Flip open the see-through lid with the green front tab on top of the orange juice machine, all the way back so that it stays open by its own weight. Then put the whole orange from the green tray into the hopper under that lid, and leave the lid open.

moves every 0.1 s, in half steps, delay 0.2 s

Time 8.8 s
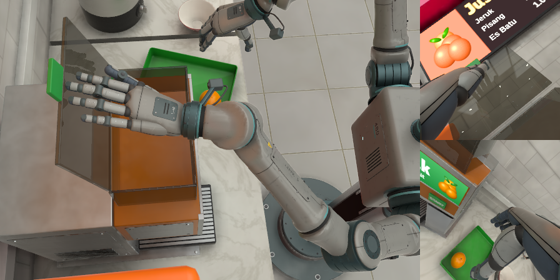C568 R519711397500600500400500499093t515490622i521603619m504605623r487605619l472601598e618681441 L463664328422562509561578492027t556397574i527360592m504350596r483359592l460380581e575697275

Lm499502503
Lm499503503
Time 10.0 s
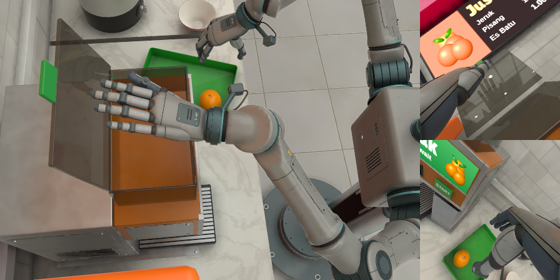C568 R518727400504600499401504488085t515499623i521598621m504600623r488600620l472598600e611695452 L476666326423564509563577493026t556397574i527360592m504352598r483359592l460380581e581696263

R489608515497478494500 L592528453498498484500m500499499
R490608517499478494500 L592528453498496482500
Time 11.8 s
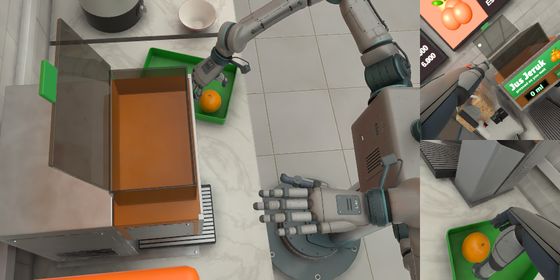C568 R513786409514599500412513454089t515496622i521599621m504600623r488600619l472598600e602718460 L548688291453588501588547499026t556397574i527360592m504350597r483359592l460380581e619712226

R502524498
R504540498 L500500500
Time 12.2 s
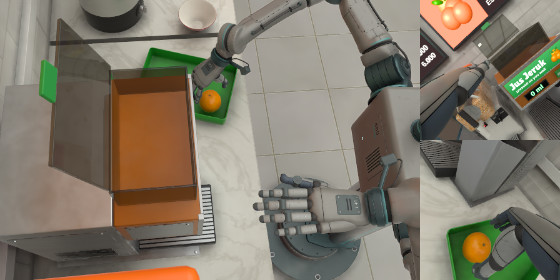C568 R513788408515599500412513454089t515496622i521599621m504600623r488600619l472598600e601719460 L548688291453588501588547499026t556397574i527360592m504350597r483359592l460380581e619712226

R506544497
R506538499
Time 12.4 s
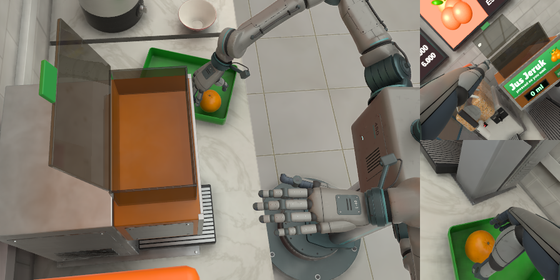C568 R513792408514599500412513454089t515496622i521599621m504600623r488600619l472598600e601720459 L548688291453589500589547499026t556397574i527360592m504350597r483359592l460380581e619712226

R504530500
R504520500
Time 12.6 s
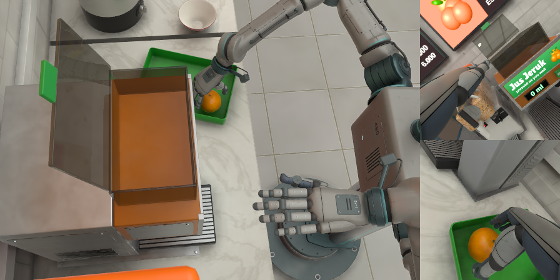C568 R514797408515599500412513454089t515496622i521599621m504600623r488600619l472598600e600721459 L548688291453589500589547499026t556397574i527360592m504350597r483359592l460380581e619712226

R502510500
hold
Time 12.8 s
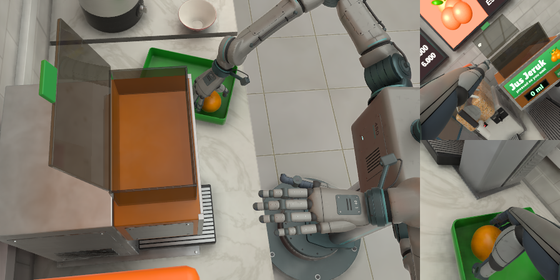C568 R514802408514599500412513454089t515496622i521599621m504600623r488600619l472598600e599721459 L548688291453588500588547499026t556397574i527360592m504350597r483359592l460380581e619712226

hold
hold
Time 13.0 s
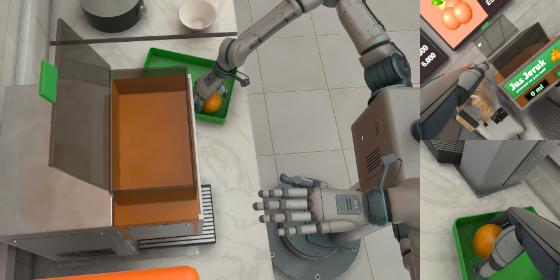C568 R515803408515599499412513454089t515496622i521599621m504600623r488600619l472598600e599722459 L548688291453589500589547499026t556397574i527360592m504350597r483359592l460380581e619712226

Rt500505500i500495501m500495500r500495500l500496502
hold
Rt500505500i500497501m500495500
Rt500505500i500497501m500495500r500496500l501496502
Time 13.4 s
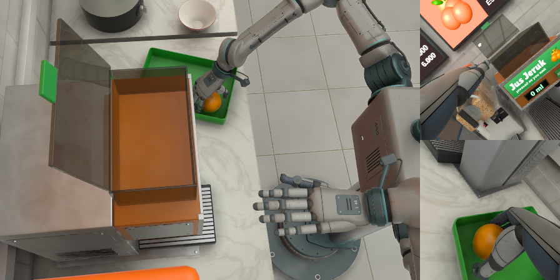C568 R514803408514599500412513454087t515496622i521598621m504599623r488599620l472598601e599722459 L548688291453589500588547499026t556397574i527360592m504350597r483359592l460380581e619712226

Rt500505500i500487501m500495500r500496500l501496502
Ri500497501m500495500r500495500
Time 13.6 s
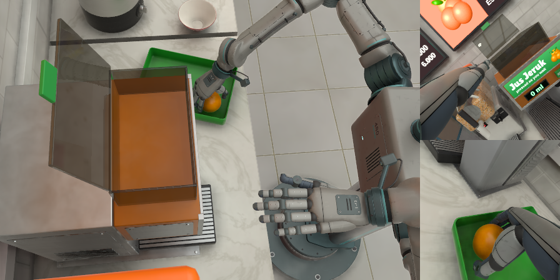C568 R514803408514599500412513454079t515500622i521594622m504595623r488596620l472595602e599722459 L548688291453589500589547499026t556397574i527360592m504350597r483359592l460380581e619712226

Rt500504500i500502500m500495500r500496500l500496502
Rt500499500m500495500r500495500l500496501
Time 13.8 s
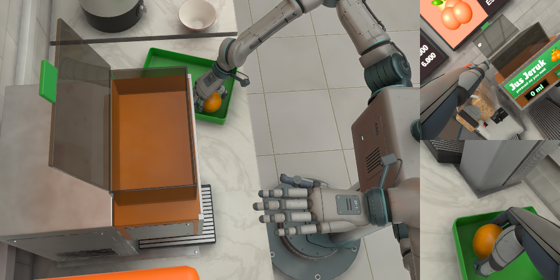C568 R514803408514599500412513454074t515503622i521592622m504592623r488593620l472592603e599722459 L548688291453589500589547499026t556397574i527360592m504350597r483359592l460380581e619712226

Rm500499500r500495500l500496501
Rt500505500i500492501m500498500r500494500l500496501
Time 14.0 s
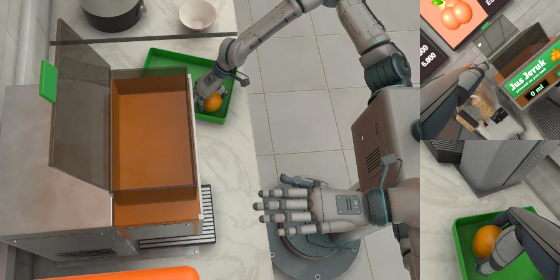C568 R514803408514599500412513454071t515504622i521591622m504590623r488591620l472590604e599722459 L548688291453589500588547499026t556397574i527360592m504350597r483359592l460380581e619712226

Rt500514500i500487502m500497500
Rt501520499i499485501m500495499
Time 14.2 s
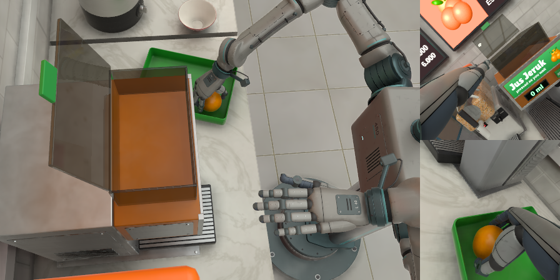C568 R514803408514599500412513454073t515503622i521593622m504589623r488588620l472587605e599722459 L548688291453589500588547499026t556397574i527360592m504350597r483359592l460380581e619712226

Rm500494499
Rt501518498i499489500m500493499r500497500l500498501
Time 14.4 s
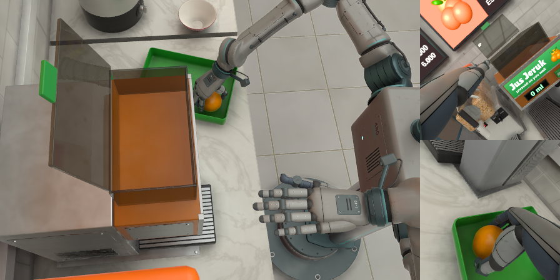C568 R514803408514599500412513454068t515505622i521588623m504589623r488585620l472585605e599722459 L548688291453589500589547499026t556397574i527360592m504350597r483359592l460380581e619712226

Rt501518498i500490500m500493499r500496500
Rm500493500l500498501
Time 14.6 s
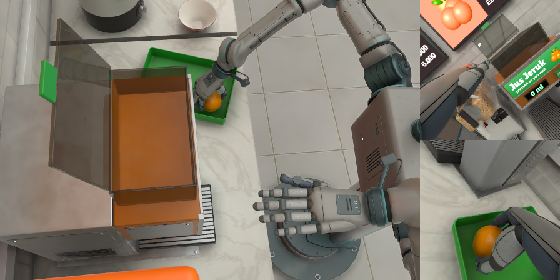C568 R514803408514599500412513454066t515506622i521587623m504588623r488584620l472585605e599722459 L548688291453588500588547499026t556397574i527360592m504350597r483359592l460380581e619712226

Ri500490500
R500490500
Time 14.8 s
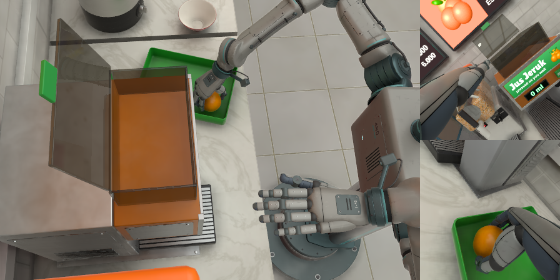C568 R514803408514599500412513454063t515508622i521586623m504587622r488583620l472584606e599722459 L548688291453589500589547499026t556397574i527360592m504350597r483359592l460380581e619712226

R498472500
R494448499
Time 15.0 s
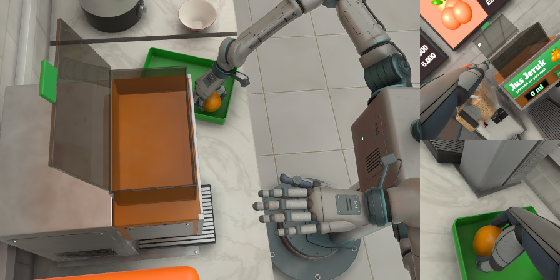C568 R514803408514599500412513454062t516509622i521586623m504587623r488583620l472583606e599722459 L548688291453589500589547499026t556397574i527360592m504350597r483359592l460380581e619712226

R491424495498500502500e512486503
R487406489499502506500e514484503
